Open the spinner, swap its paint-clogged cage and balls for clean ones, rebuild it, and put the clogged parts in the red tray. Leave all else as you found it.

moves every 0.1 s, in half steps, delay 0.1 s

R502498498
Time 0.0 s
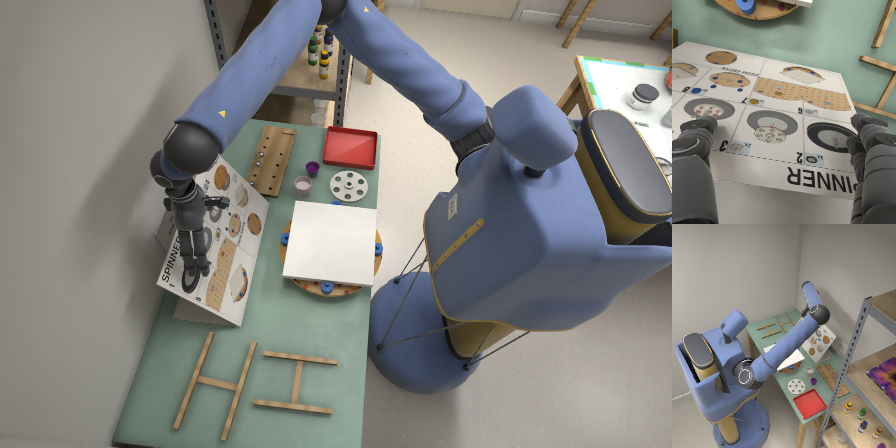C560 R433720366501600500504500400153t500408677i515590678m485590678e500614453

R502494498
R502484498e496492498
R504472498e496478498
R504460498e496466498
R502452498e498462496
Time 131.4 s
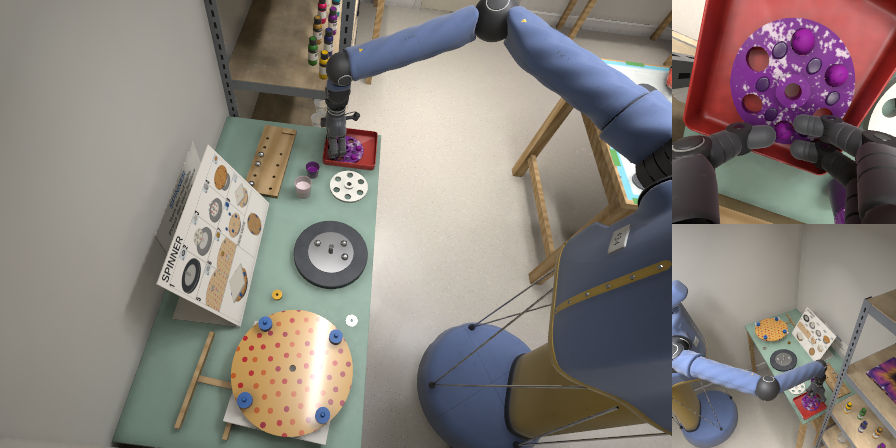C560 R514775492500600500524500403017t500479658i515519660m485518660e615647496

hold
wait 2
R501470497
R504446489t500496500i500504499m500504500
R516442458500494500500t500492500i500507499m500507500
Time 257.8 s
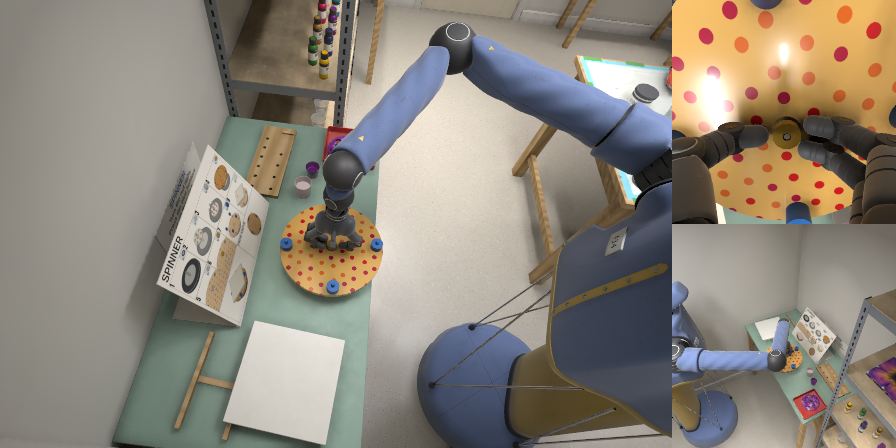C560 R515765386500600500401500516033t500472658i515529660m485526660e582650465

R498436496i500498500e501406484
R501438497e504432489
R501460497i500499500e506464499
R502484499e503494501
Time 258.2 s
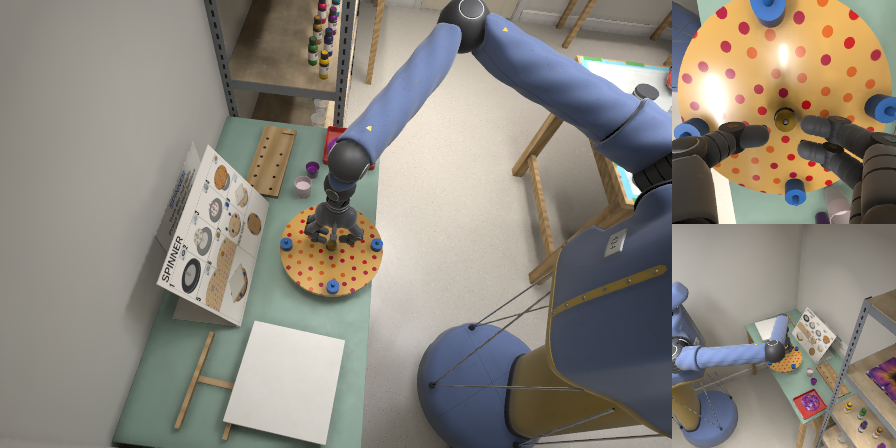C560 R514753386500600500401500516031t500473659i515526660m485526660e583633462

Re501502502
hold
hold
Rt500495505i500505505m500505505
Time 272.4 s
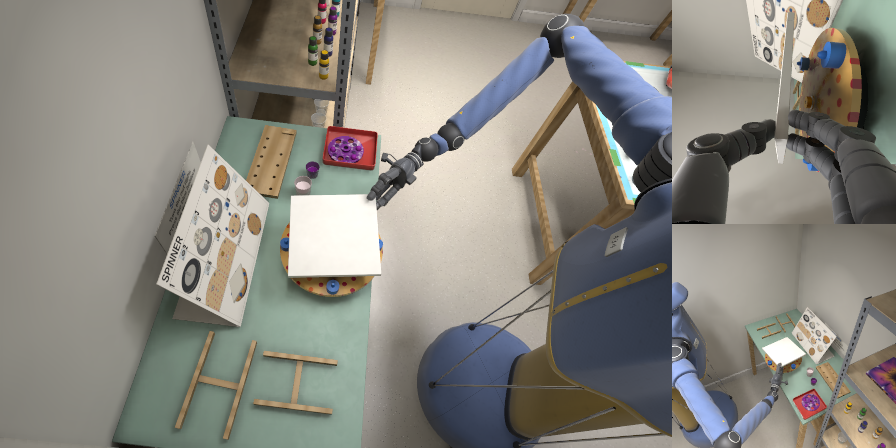C560 R543745417431507428504600506008t500482675i515512675m485512675e681671520

R501520497
R499518498
R498510496
R497504493498500501500
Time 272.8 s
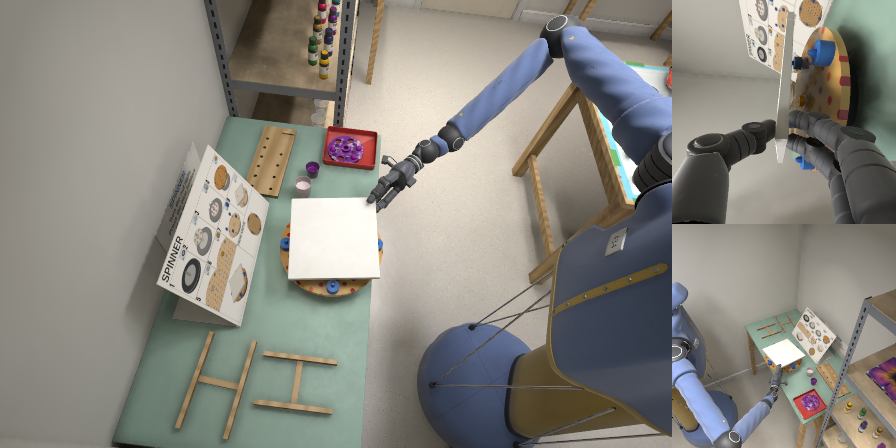C560 R543749417431509428506600507008t500482675i515513675m485512675e680672520

R496504491503500497500
R499508492506500495500e503498503
R500510496511500491500e512496503
R501510497512500488500e510492502
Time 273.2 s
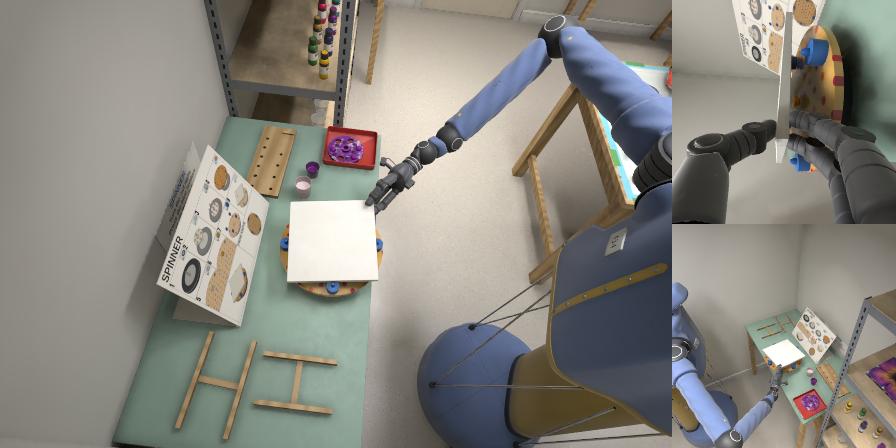C560 R542751416431513428508599510008t500483675i515513675m485513675e679672520

R499506498516500486500e503478503
R498508496517500484500i500486496
R498506496517500484500
R500506496519500483500i500483494m500483494
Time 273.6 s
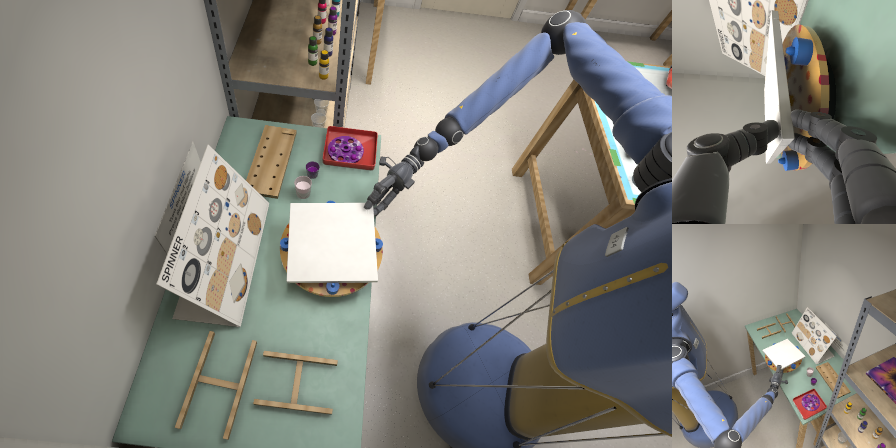C560 R542754416433528431519596521009t500485674i515516677m485515676e680668520

R501504497519500483500
R501502497517500484500i500480493m500480493
R501500497511500491500
Rt500530481i500478492m500478492
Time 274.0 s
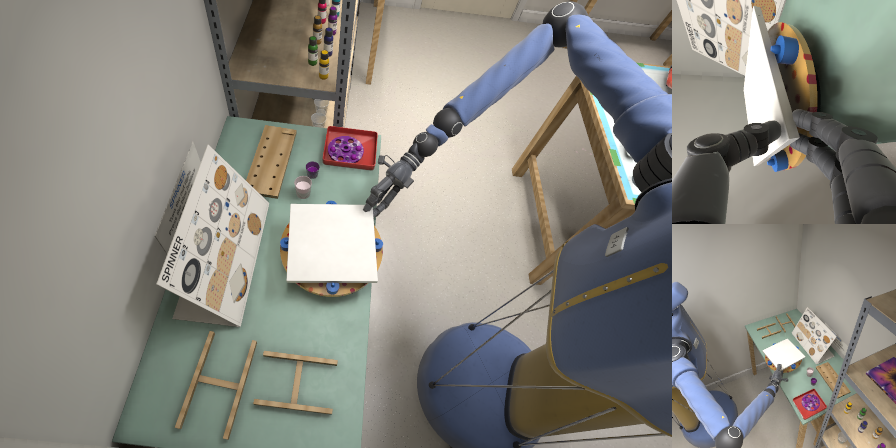C560 R542756416438544435530590532009t500486672i515518678m485518678e677663520

R501498497502500499500
hold
R501496497503500497500t500523487i500482493m500483493
R498490496507500492500t500508496i500494498m500494498
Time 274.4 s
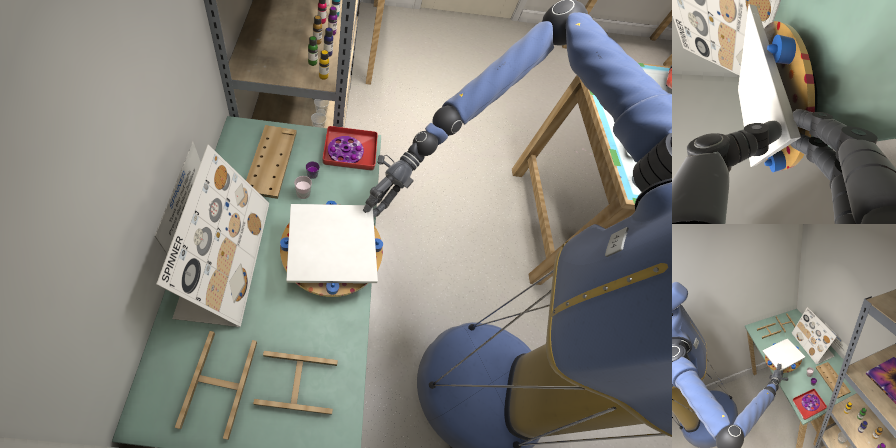C560 R542756415438547437532588534009t500487672i515518678m485518678e676662520

R496484495511498486500t500499500i500501500m500501500
R496486495516498482500t500498500i500502500m500501500
R498494495520500480500t500497500i500502499m500502499
R500498496522500481500t500496500i500503499m500502499
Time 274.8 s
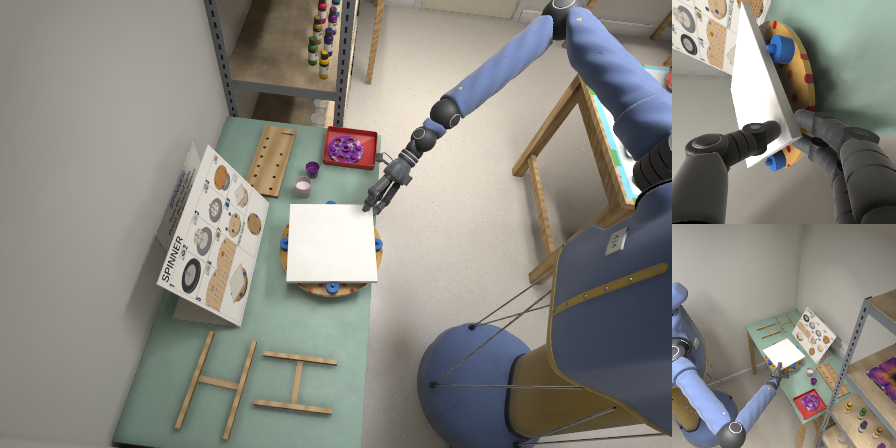C560 R541755415443556440539583540014t500485672i515521679m485521679e672657520

R503498501520500482500t500485503i500511499m500510499
R507494506514500487500t500480504i500511499m500510499
R514490511t500484504m500510499e501478497
R521480517503500497500t500495502i500502500m500503500e527482505
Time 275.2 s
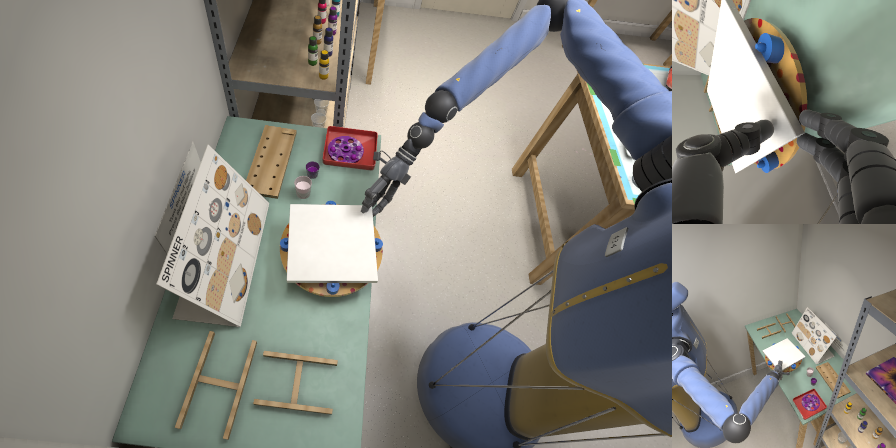C560 R542755416450569448548572550034t500473674i515530678m485529678e666650518

R523470522t500495501i500504500m500505500e541488508
R524458524t500488500i500512500m500512500e547488507
R526452523t500487500m500512500e554486508
R531440530e568482509
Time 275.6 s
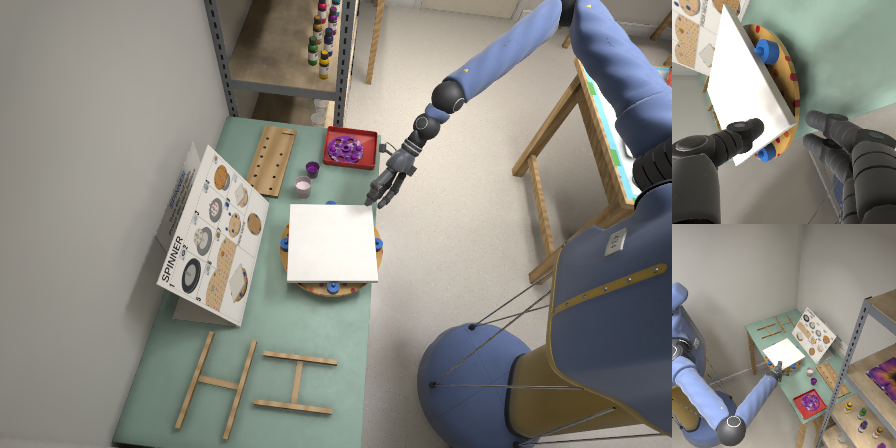C560 R546750421451571449549571551051t500463676i515536678m485536678e673646520

R538430535
R542422540i500502500
R540424539
R533436533
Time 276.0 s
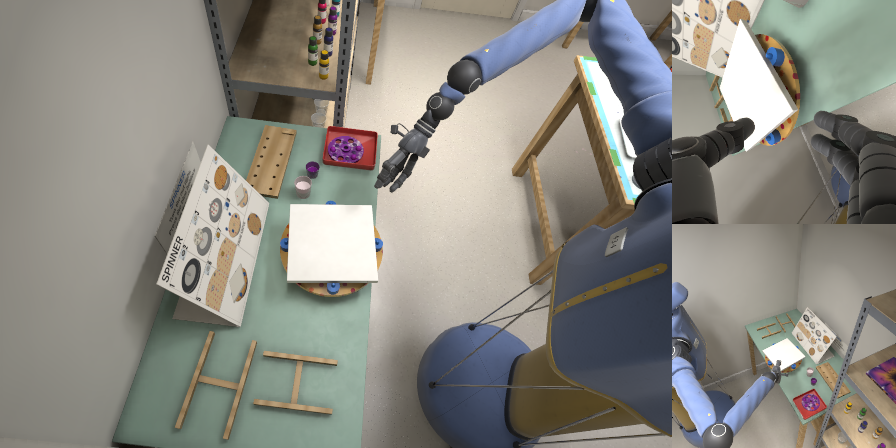C560 R554736429451571449549571551069t500453676i515545678m485545678e689643521

R526452523
R514474511
hold
R499496498
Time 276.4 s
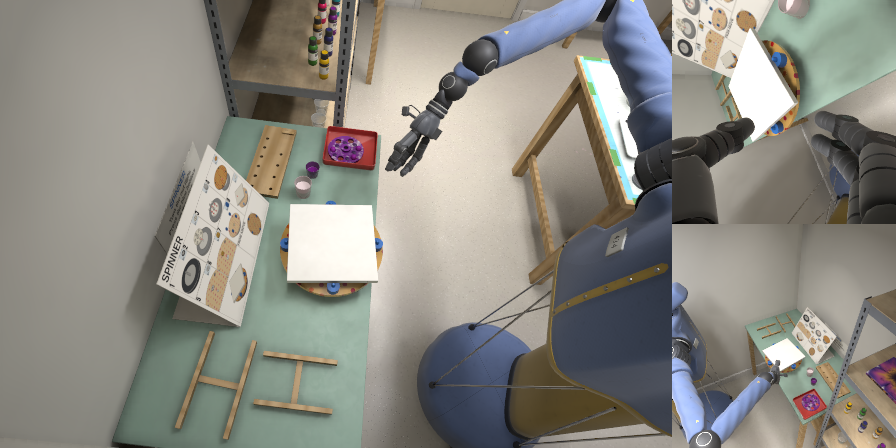C560 R559727434451571449549571551070t500453676i515545678m485545678e699643521

hold
hold
hold
R503496497
